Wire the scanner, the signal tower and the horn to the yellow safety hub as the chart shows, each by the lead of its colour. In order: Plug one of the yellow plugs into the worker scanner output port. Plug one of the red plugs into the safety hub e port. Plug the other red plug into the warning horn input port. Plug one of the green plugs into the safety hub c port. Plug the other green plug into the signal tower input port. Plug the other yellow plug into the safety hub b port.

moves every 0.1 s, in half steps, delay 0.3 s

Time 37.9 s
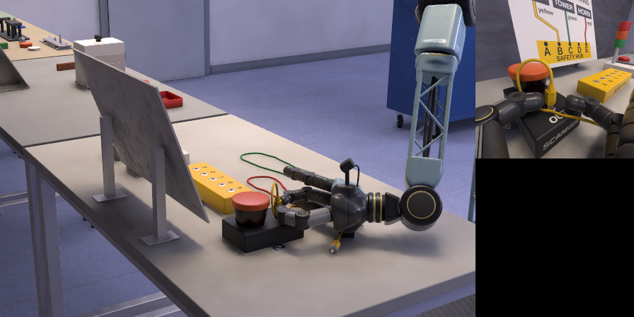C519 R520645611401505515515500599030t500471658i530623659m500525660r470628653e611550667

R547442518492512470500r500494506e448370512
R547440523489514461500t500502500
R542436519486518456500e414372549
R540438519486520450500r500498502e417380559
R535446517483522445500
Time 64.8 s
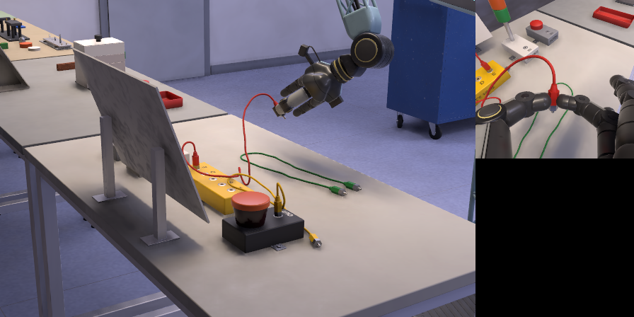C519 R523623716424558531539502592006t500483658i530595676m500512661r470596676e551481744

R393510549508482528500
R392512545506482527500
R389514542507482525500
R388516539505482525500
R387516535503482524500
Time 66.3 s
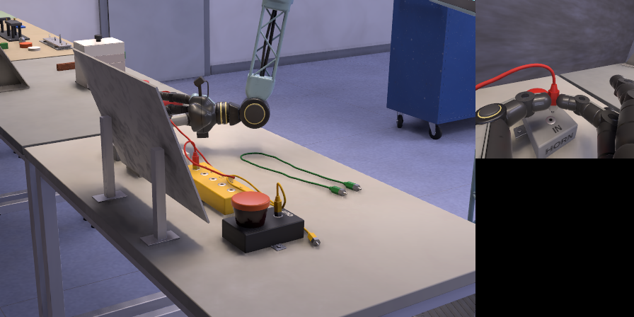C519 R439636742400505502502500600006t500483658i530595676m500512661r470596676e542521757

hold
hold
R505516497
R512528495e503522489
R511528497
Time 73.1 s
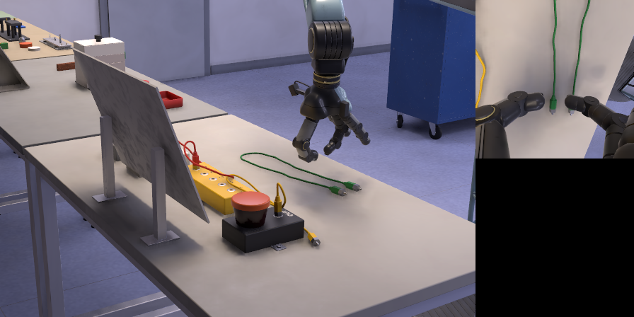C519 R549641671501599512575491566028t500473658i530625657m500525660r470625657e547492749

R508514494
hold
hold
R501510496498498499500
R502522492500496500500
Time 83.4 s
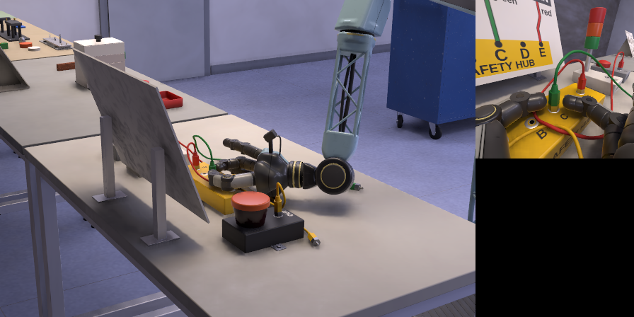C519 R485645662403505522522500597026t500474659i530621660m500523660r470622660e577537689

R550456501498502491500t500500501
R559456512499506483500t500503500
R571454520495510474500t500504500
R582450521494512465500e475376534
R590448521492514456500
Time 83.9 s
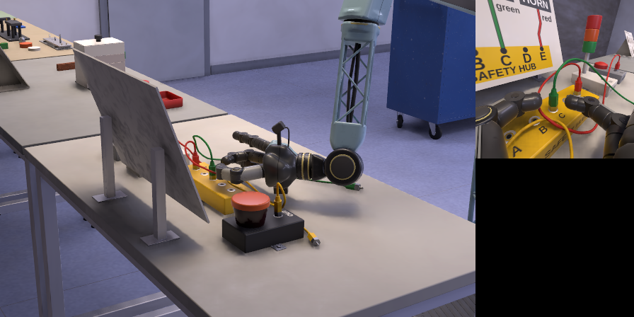C519 R491640661403508522522500598032t500469658i530625656m500525660r470624657e577528688

R594452522490518449500
R599460519488518444500
R597468519485518439500
R593478518484516437500
R589488517481516438500
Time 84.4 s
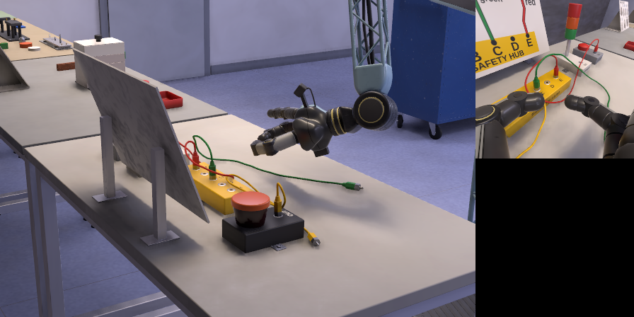C519 R513629666413540530531497595028t500473658i530625656m500525660r470625657e572497697

R588502514479516437500
R586514513475516438500
R585530515472514439500
R585548515470512441500
R582570512470510447500e439564605
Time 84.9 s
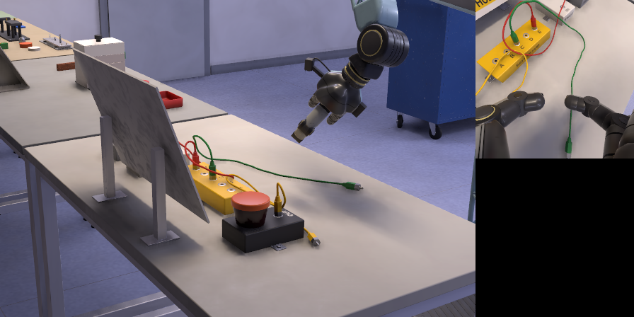C519 R538625670449581529541492591028t500473658i530625656m500525660r470625657e564476719

R574590510474510456500e442590587
R560592508481506467500e458588556
R540578506487504479500e475570528
R522552503e486546512
R510524503497500497500e493522508
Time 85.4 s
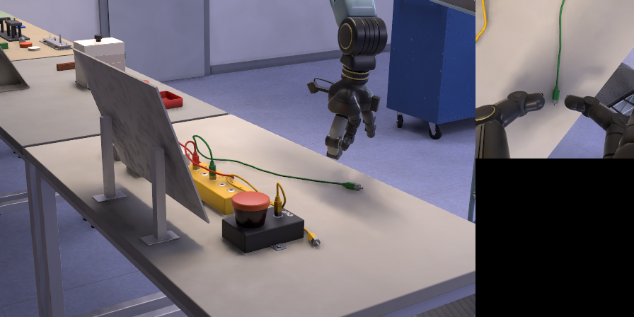C519 R560639673493599510547494588028t500473658i530625656m500525660r470625657e550486743

hold
hold
hold
R502512494500504500500
R503522490500506500500
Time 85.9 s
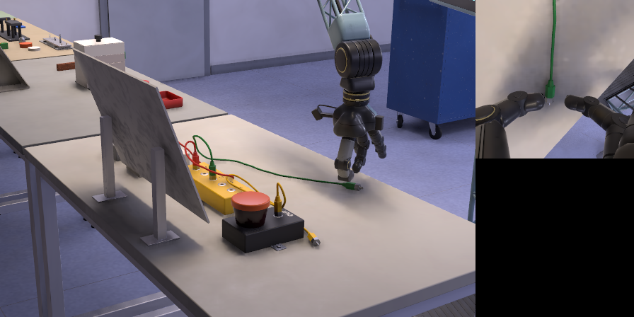C519 R566651673502600505548495588028t500473658i530625656m500525660r470625657e547496746

R503532490
R499534496
R499530502
R499522502
hold
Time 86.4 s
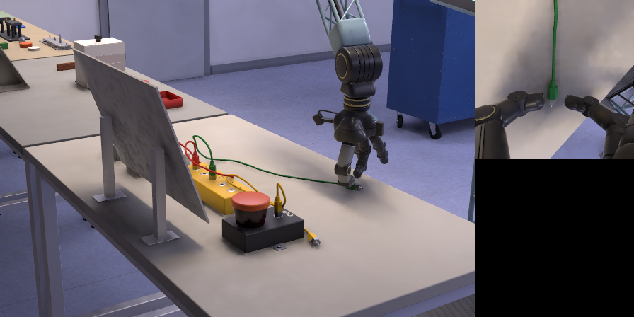C519 R567654672502600505550495587028t500473658i530625656m500525660r470625657e547499744

hold
Rt500499502
hold
Rm500499500
R501500502t500502501m500495500
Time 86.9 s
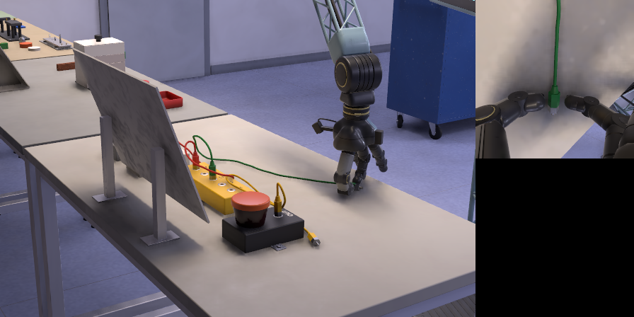C519 R566658672502600504550495587027t500474656i530625656m500525660r470625657e546502743

R502496501t500503501
R502496501t500504501m500495500
R500496500t500504500m500495500
Rt500503500m500495500
Rt500503500m500495500
Rt500503500m500495500
Rt500504500m500495500
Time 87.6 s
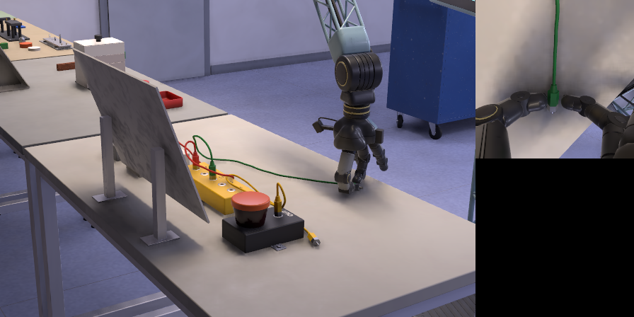C519 R567658672502600505550495587018t500477658i530625656m500519660r470625657e546502743

Rt500499500m500499500
R500498500t500502498i500497503m500496497r500498502
R500492500i500495504r500496504
R500484500t500504498i500494505m500495497r500495504
R500470500i500495504m500496499r500495504
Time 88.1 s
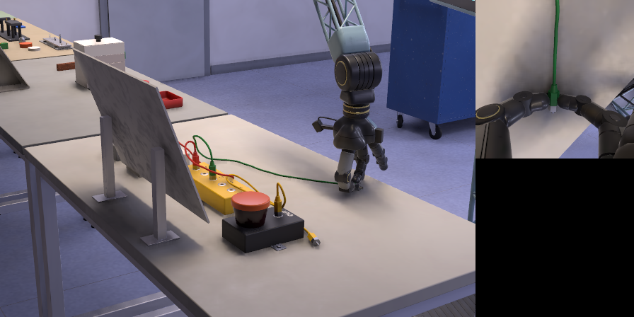C519 R566658672502600505550495587011t500480658i530625656m500514660r470625657e546502743

R502462501t500504499i500496503m500495499r500495504
R501472502i500496503m500494498r500496503
Rt500505498m500493496r500496503
Ri500497502m500492496
Rt500506497i500497502m500491495r500497502
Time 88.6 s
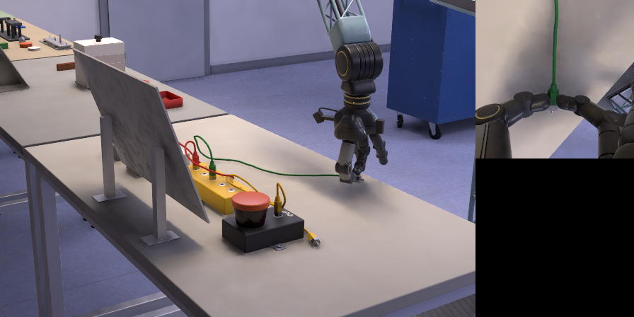C519 R567651672502600504550495587008t500481657i530618662m500512660r470618662e547497745

R498496499502500501500i500497502m500490495
R482476505506498508500t500507497i500497502m500489494r500497502
R463452512513494521500
R439434521520490531500t500508496i500498502m500487493r500497502
R423430527524488539500
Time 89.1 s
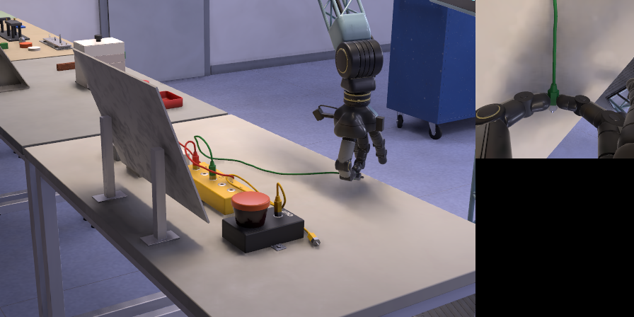C519 R566650672502600506550494587008t500481658i530614665m500512660r470614665e547496745

R407434532524488545500t500509496i500497502m500486492r500497502
R400440534523488547500
R395448537523488547500t500509495i500497502m500484491r500498502e530466455
R392456538522488546500
R390464540519488548500t500510494i500498501m500483489r500497502
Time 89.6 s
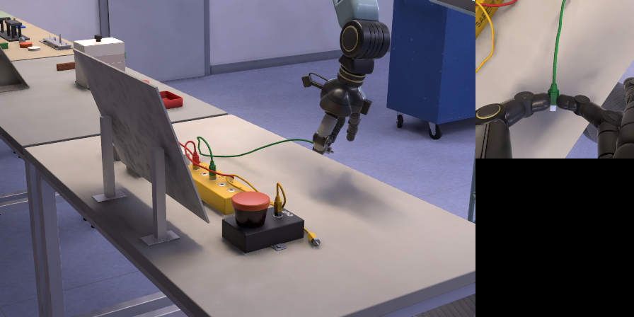C519 R547634679470593521543494590007t500482658i530610668m500512660r470610668e555479735

R390470540517486549500
R388476539515486548500t500511494i500497501m500482488
R385482540513486548500i500498501m500481488r500498501
R385488542513486548500
R385494542511486547500t500512493i500498502m500480486r500497501
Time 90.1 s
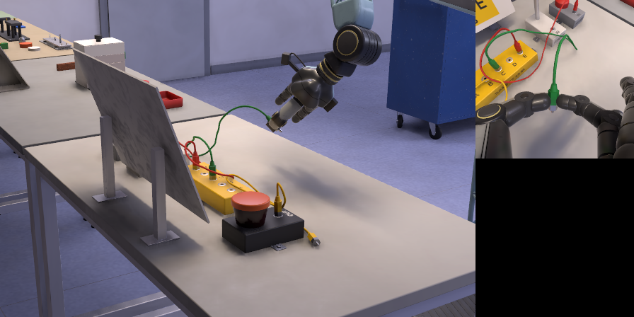C519 R518624689434570529535494593007t500482658i530607670m500512661r470607670e561474726

R385502540509486545500
R383510542508486544500t500513492i500497502m500478485r500498501
R384520544506486542500t500514492r500498501
R387530543505486539500i500497501m500477484r500498502
R391546542504488535500
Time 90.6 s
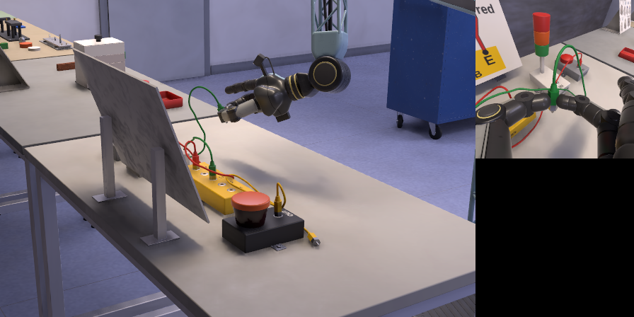C519 R487621700410537525526497597007t500482658i530604672m500512660r470603672e559485721

R400560539502488528500t500515491i500498501m500476483r500497502
R424562531501492519500
R452552521501494511500t500517490i500498501m500474482
R481532509i500497501m500473482r500498501
hold
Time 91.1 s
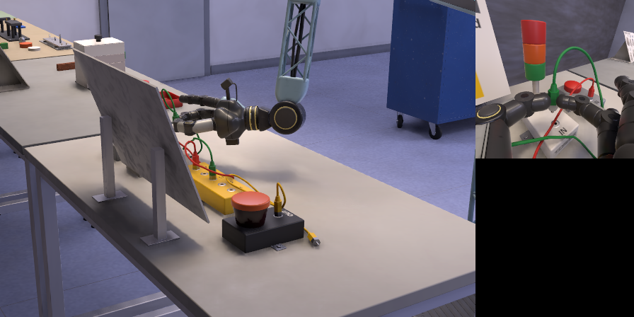C519 R459631710402508517517500599007t500482658i530601673m500512660r470601674e553512722

Rt500518489i500497501m500471480r500497501
R499500502t500519488i500498501m500471479r500497501
hold
hold
Rt500519488i500498501m500470478r500499501
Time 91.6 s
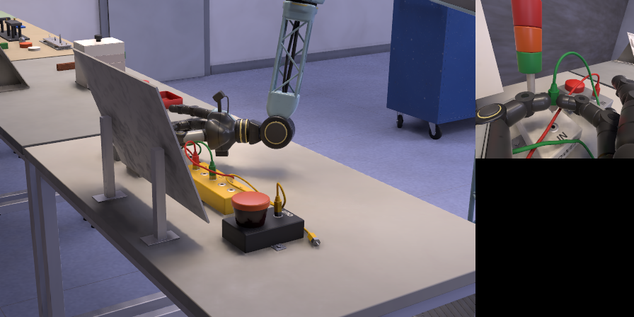C519 R455637712401505515515500599006t500483658i530597675m500512661r470597675e552523724

R499502498
R495508494
R496516493
R497524495
R502526501
R503520503
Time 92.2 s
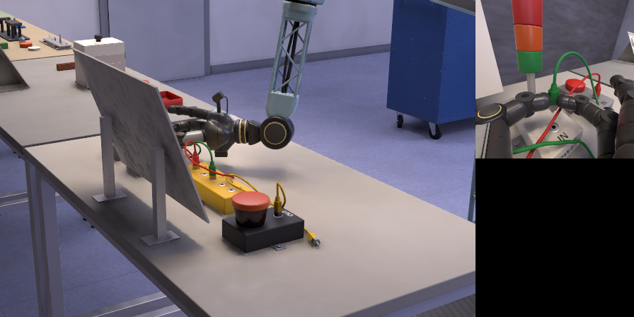C519 R454637711401505515515500599006t500483658i530595676m500512661r470595676e552524724

R507508504
R515502507
R517500507
R509500505
hold
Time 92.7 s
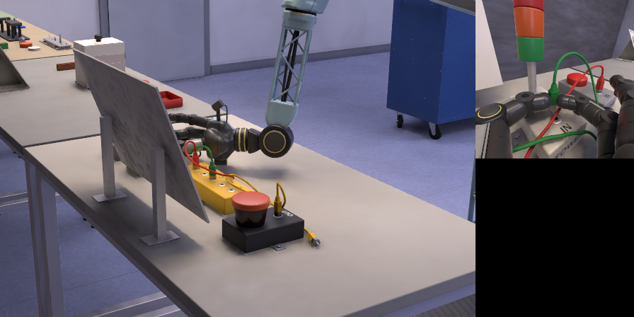C519 R455642711401505515515500599006t500483658i530595676m500512661r470595676e552529724

hold
hold
R500502500
R501506498
R501510498
R500512500
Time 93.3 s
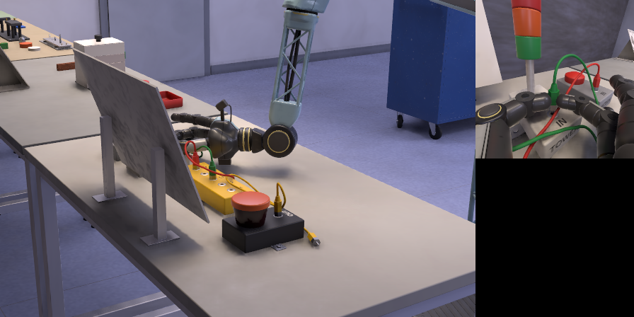C519 R457642712401505515515500599006t500483658i530595676m500512661r470595676e552528724

R502510501
hold
hold
R500512500
R500516500
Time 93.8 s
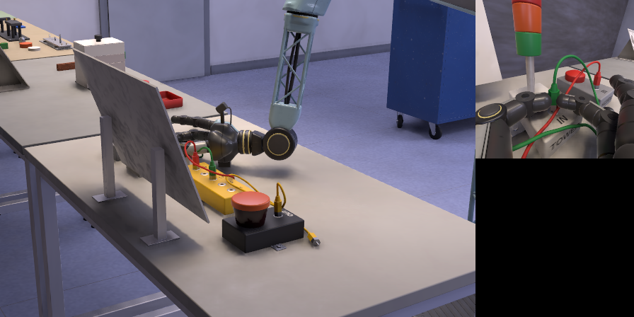C519 R457644712401505515515500599006t500483658i530595676m500512661r470595676e552530724

R502520501
R502522501
hold
hold
R500514500
